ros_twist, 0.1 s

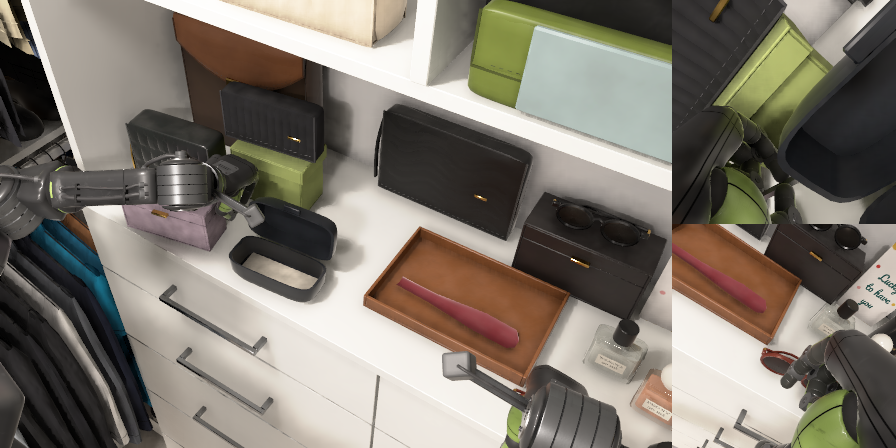R 412 -461 120, -3 14 -99, 100 1 -3, 33, tips 15 14 124, 15 80 126, 6 44 74, -10 40 66, -21 39 59. L 591 89 37, 20 20 -96, -97 -9 -22, 0, tips 17 -37 105, 19 -54 108, 6 -45 63, -10 -43 56, -22 -42 51. Camera -7 -484 803, 60 38 -70, 55 -84 1

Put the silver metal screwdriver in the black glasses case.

right_twist: {linear: {x: 0.000, y: 0.000, z: 0.000}, angular: {x: 0.00, y: 0.00, z: 0.00}}
right_gripper: {position: 0.032}
right_thumb: {thumb_x: 0.000, thumb_y: 0.000, thumb_z: 0.000}
right_index: {index_x: 0.000, index_y: 0.000, index_z: 0.000}
right_middle: {middle_x: 0.000, middle_y: 0.000, middle_z: 0.000}
right_ring: {ring_x: 0.000, ring_y: 0.000, ring_z: 0.000}
right_little: {little_x: 0.000, little_y: 0.000, little_z: 0.000}
left_twist: {linear: {x: -0.006, y: -0.003, z: 0.049}, angular: {x: -0.04, y: -0.11, z: 0.30}}
left_gripper: {position: 0.000}
left_thumb: {thumb_x: 0.000, thumb_y: 0.000, thumb_z: 0.000}
left_index: {index_x: 0.000, index_y: 0.000, index_z: 0.000}
left_middle: {middle_x: 0.000, middle_y: 0.000, middle_z: 0.000}
left_ring: {ring_x: 0.000, ring_y: 0.000, ring_z: 0.000}
left_little: {little_x: 0.000, little_y: 0.000, little_z: 0.000}
